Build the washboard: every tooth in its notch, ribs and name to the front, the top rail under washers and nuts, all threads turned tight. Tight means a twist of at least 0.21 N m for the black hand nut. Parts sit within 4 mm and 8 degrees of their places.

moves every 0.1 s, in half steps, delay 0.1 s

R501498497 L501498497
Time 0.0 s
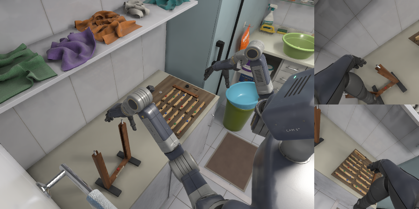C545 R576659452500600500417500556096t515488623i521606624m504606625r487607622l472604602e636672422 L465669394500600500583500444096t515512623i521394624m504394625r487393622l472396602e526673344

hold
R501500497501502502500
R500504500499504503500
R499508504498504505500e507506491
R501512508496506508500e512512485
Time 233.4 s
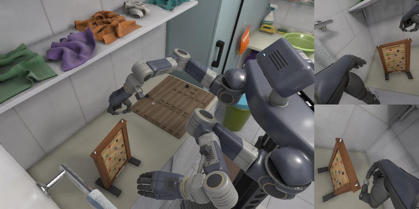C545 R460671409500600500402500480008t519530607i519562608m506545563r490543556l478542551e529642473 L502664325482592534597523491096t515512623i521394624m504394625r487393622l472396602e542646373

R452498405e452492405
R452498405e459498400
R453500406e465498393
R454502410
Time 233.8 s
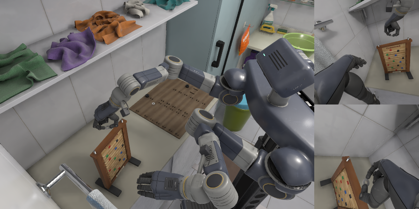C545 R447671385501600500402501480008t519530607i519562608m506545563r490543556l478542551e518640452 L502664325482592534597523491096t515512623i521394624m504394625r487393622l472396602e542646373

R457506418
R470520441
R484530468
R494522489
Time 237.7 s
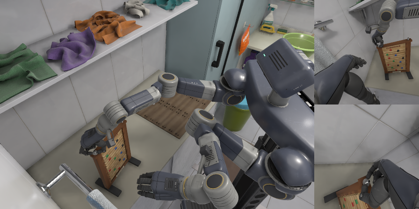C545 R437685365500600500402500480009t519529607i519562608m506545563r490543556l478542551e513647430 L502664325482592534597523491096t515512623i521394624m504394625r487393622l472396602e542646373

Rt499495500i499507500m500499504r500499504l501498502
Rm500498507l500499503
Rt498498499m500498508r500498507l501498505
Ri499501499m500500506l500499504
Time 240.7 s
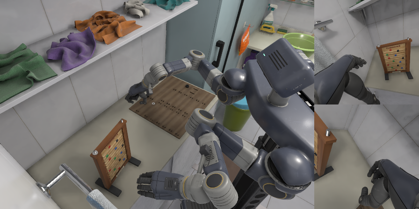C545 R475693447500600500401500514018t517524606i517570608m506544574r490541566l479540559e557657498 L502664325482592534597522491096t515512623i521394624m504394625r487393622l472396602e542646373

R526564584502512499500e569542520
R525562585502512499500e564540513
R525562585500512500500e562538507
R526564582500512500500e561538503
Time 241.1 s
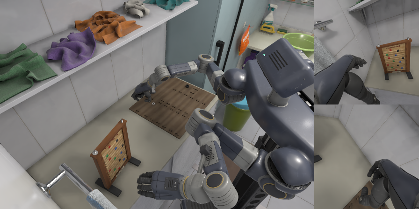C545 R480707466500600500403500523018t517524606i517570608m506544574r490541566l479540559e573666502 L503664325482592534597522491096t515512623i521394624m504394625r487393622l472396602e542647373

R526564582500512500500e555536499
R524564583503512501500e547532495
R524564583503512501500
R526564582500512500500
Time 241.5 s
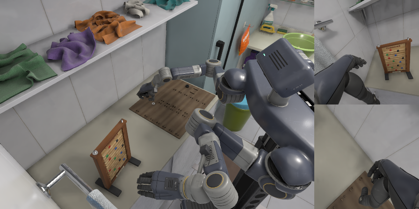C545 R485722485500600500405500532018t517524606i517570608m506544574r490541566l479540559e586674502 L503664325482592534597522491096t515512623i521394624m504394625r487393622l472396602e542646373

R526566582500512500500e533524492
R526566582500512500500e524512496
R525566580500512500500e519516493
R524566578501512502500e514522491
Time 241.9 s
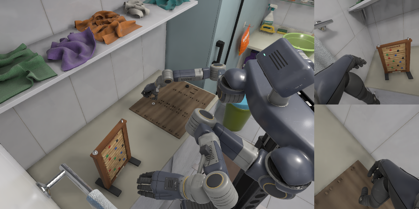C545 R491737504501600499408501540018t517524606i517570608m506544574r490541566l479540559e593680500 L502664325482592534597522491096t515512623i521394624m504394625r487393622l472396602e542647373

R524568577503512501500
R518568560502508499500
R510564533500504500500
R505546513
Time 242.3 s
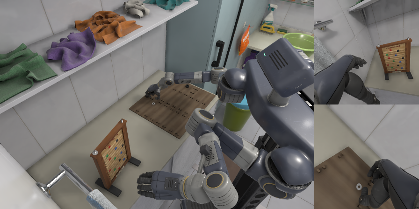C545 R495752520501600500412501547018t517524606i517570608m506544574r490541566l479540559e595685498 L503664325482592534597523491096t515512623i521394624m504394625r487393622l472396602e542646373

R503520503
R504502499
hold
hold
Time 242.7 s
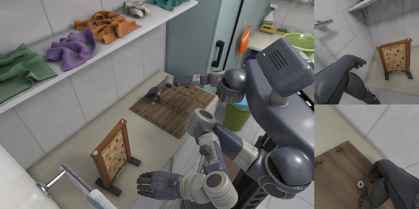C545 R496759522500600499412501548018t517524606i517570608m506544574r490541566l479540559e594688497 L502664325482592534597522491096t515512623i521394624m504394625r487393622l472396602e542646373

hold
hold
R499496496
hold
R501496497
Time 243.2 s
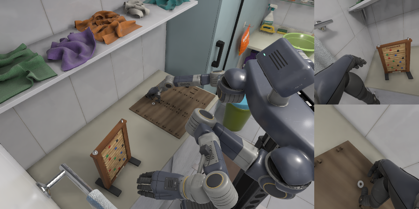C545 R495759522500600499412501548018t517524606i517570608m506544574r490541566l479540559e594688497 L502664325482592534597522491096t515512623i521394624m504394625r487393622l472396602e542646373

hold
hold
R502514499
R502530499e490508497
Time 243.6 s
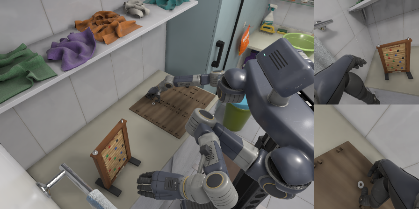C545 R495759522500600500412500548018t517524606i517570608m506544574r490541566l479540559e594688497 L502664325482592534597522491096t515512623i521394624m504394625r487393622l472396602e542646373

R501534497
R501528497
R501522497
R502514499
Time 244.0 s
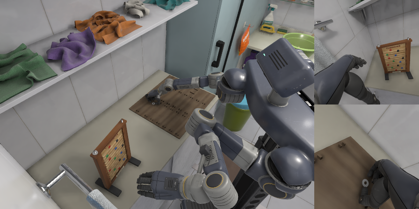C545 R495766522500600499412501548018t517524606i517570608m506544574r490541566l479540559e592691496 L502664325482592534597522491096t515512623i521394624m504394625r487393622l472396602e542647373

R502506499
hold
hold
Rt500504500i500496500
Rt501505500i501495500
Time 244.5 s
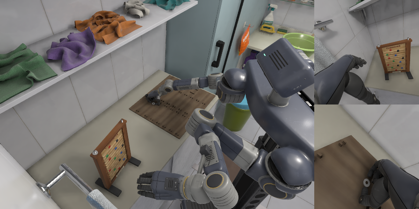C545 R495767522500600500412500548017t517524606i517569607m506544574r490541566l479540559e592692495 L503664325482592534597523491096t515512623i521394624m504394625r487393622l472396602e542646373

hold
Ri500496500
Rt500502500i500496501
Ri500496501
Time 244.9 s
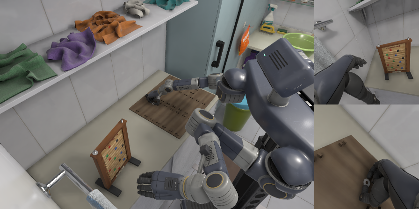C545 R495768522500600500412500548010t518529606i518564607m506544574r490541566l479540559e592692495 L502664325482592534597522491096t515512623i521394624m504394625r487393622l472396602e542647373

Rt500503500i501496501
Rt500500499i500499499
Rt500504498i501496498m500500498r500500498l500500499
Rt500508496i501493496m500500497r500500497l500500497
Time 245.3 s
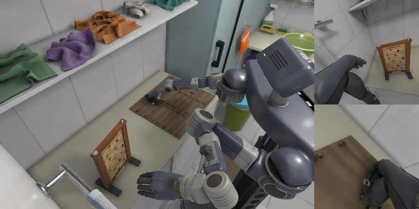C545 R495767522500600500412500548009t518529606i518562608m506544574r490541566l479540559e592692495 L503664325482592534597523491096t515512623i521394624m504394625r487393622l472396602e542647373

Rt501509496i502492496m500500497
R502498499t501509496i502490496m500500497r500500497
R502494499m500500497r500500497l501501498
R501488497m500500497l501501498
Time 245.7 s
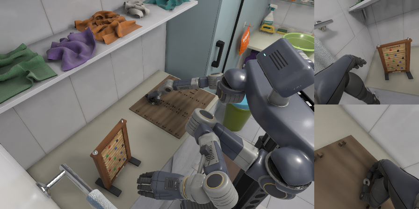C545 R495767522500600499412501548008t518530606i519562608m507544570r490541563l479540556e592692495 L502664325482592534597522491096t515512623i521394624m504394625r487393622l472396602e542647373

R501482497m500500497r500500497l500501498
R501468496
R500450489m500500497r500500497l500500498
R493434470500498500500e509472512
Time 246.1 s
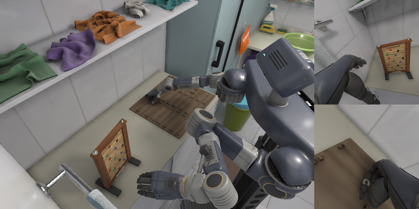C545 R495762521500600500412500548008t518530607i519562608m507544567r490541559l479541554e593691496 L502664325482592534597522491096t515512623i521394624m504394625r487393622l472396602e542647373

R488424451500494500500m500500497r500501498l500501498e505468513
R485422435500492500500e500472513
R484426427500492500500e493476511
R483428423500492500500m500501499r499501499l500500499e485474512
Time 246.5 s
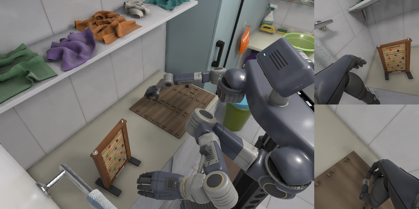C545 R492746510500600500410500544008t518530607i519562608m507544564r490541557l478542552e594685498 L502664325482592534597522491096t515512623i521394624m504394625r487393622l472396602e542646373

R481428426500492500500e479470512
R481428426500492500500
R481428424500492500500
R483428423500492500500
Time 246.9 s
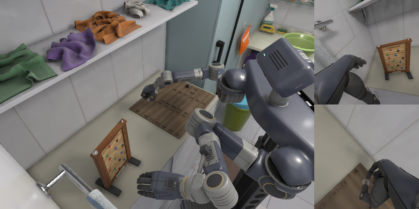C545 R488731494500600500408500538008t518530607i519562608m507545563r490542556l478542551e590679501 L502664325482592534597522491096t515512623i521394624m504394625r487393622l472396602e542646373

R483428423500492500500e456464508
R483428423500490500500e453462506
R483430423500490500500e448464502
R483430423497492499500e442464498
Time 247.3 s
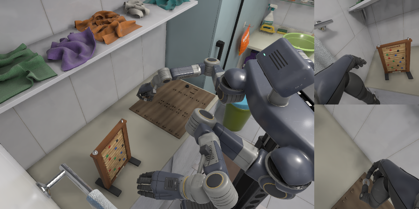C545 R483715477500600501405500532008t518530607i519562608m507545563r490542556l478542551e582671502 L502664325482592534597523491096t515512623i521394624m504394625r487393622l472396602e542646373

R483430423497492499500e441460496
R482430421500492500500e435458490
R482430421500492500500e432458484
R482432421500492500500e434456482
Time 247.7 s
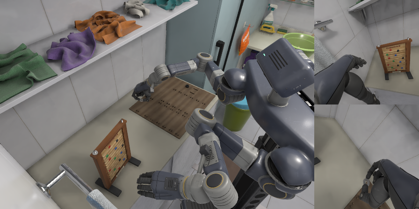C545 R479700460500600500404500526008t518530607i519562608m507545563r490542556l478542551e569663501 L502664325482592534597522491096t515512623i521394624m504394625r487393622l472396602e542647373

R482432421500492500500e433458475
R482432421500492500500e433458469
R480432422500492500500e436456466
R479436418500492500500e436458459
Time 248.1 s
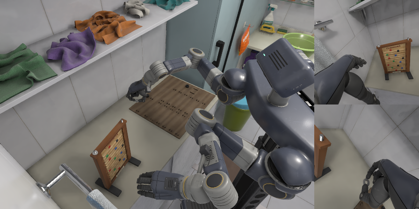C545 R474685443500600500402500520008t518530607i519562608m507545563r490542556l478542551e554653496 L502664325482592534597523491096t515512623i521394624m504394625r487393622l472396602e542646373

R478440416500492500500e433464450
R473450414500494500500e425488440
R468462414498496501500e427494433
R471478426
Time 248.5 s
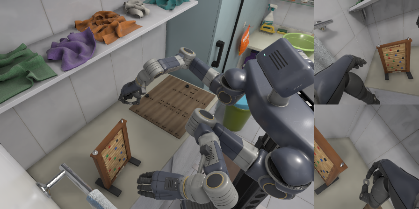C545 R468673425501600500401501515008t518530607i519562608m507545563r490542556l478542551e539646485 L503664325482592534597523491096t515512623i521394624m504394625r487393622l472396602e542646373

R474488441501500502500
R479498454
R484506461
R486520469
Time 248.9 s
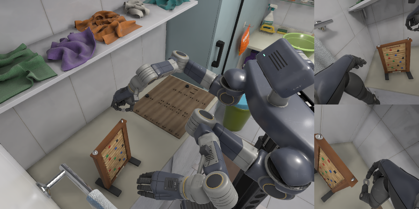C545 R463671414501600500401501515008t518530607i519562608m507545563r490542556l478542551e529644474 L502664325482592534597522491096t515512623i521394624m504394625r487393622l472396602e542647373

R489530476
R495520487
hold
hold
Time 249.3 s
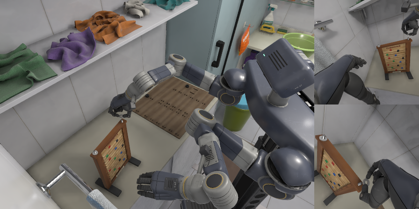C545 R460676408500600500401500515008t518530607i519562608m507545563r490542556l478542551e526646470 L502664325482592534597522491096t515512623i521394624m504394625r487393622l472396602e542647373

R504498501
hold
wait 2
R504500499
hold
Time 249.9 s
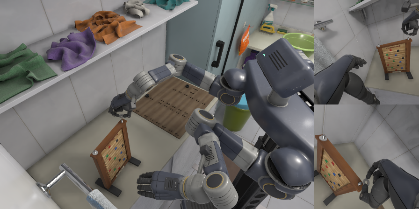C545 R460676409500600500401500515008t518530607i519562608m507545563r490542556l478542551e526646470 L502664325482592534597523491096t515512623i521394624m504394625r487393622l472396602e542647373

hold
hold
R502506493
R501514491
R502514493e496504495
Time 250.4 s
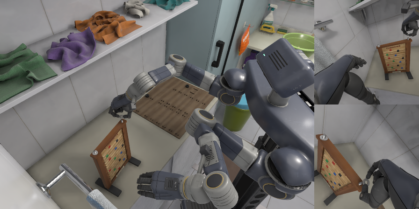C545 R460678408500600500401500515008t518530607i519562608m507545563r490542556l478542551e526647470 L502664325482592534597523491096t515512623i521394624m504394625r487393622l472396602e542647373

R501510497
R502508499
R504506499
R504506499i501490494r500501499
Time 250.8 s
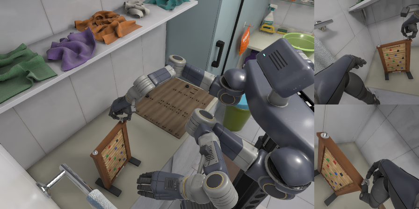C545 R460680408500600500401500515008t518530607i519562608m507545563r490542556l478542551e526648470 L502664325482592534597523491096t515512623i521394624m504394625r487393622l472396602e542646373

R502506499
R502508499
R504510499
R504510499
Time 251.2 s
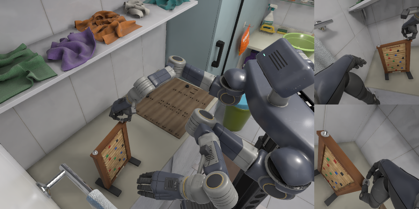C545 R460682408500600500401500515008t519530607i518562608m507545563r490543556l478542551e526649470 L502664325482592534597522491096t515512623i521394624m504394625r487393622l472396602e542646373

R502510499
R502508499
R503506497
hold
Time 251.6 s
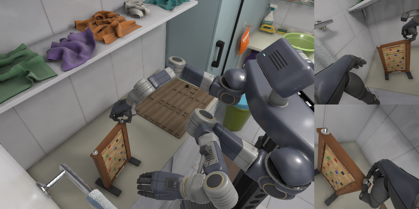C545 R460684408500600500401500515008t519530607i518562608m507545563r490543556l478542551e526650470 L502664325482592534597522491096t515512623i521394624m504394625r487393622l472396602e542646373

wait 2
Rt500504498i501495497
Rt499500500i500499500
R502498499t500498500i500502500
Rt500497500i500503500
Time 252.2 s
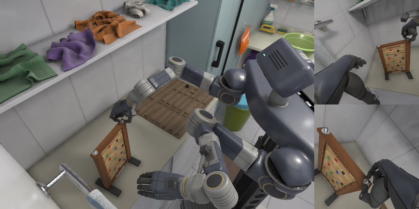C545 R460685407500600500401500515008t519530607i518562608m507545563r490543556l478542551e526650470 L502664325482592534597522491096t515512623i521394624m504394625r487393622l472396602e542646373

Rt500495500i499505500m500500501r500500501
Rt499494500i499507500m500499505r500499502l500499501
Rm500499506r500498506l501498505
Rt499498500m500500506r500499504l500499504
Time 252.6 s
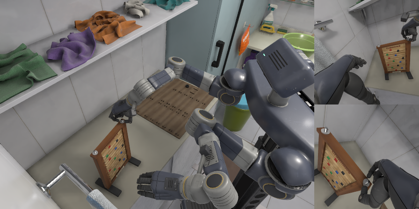C545 R460685407500600500401500515016t518525607i517567608m507544564r490542557l478541551e526650470 L502664325482592534597522491096t515512623i521394624m504394625r487393622l472396602e542646373

Rt499500500m500500506l501498504
Rm500500505r500498503l501498503
Rr500498504l501499503
Rm500500502
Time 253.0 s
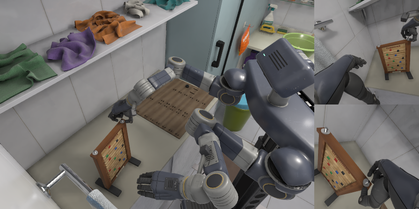C545 R460685407500600500401500515019t517523607i517571608m507544572r490541562l479539556e526650470 L502664325482592534597522491096t515512623i521394624m504394625r487393622l472396602e542646373

Rr500500502
R504496499l500500501
R504492499r500501501l500500501
R504482499e499488496
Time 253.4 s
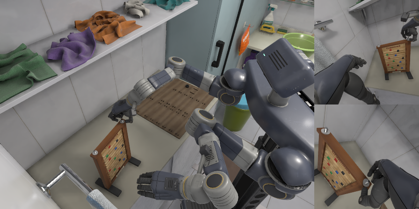C545 R460685407500600500401500515019t517523607i517571608m507544574r490539565l479539558e526650470 L502664325482592534597522491096t515512623i521394624m504394625r487393622l472396602e542646373

R502470499e501478497
R502458499
R504454499
R501454497
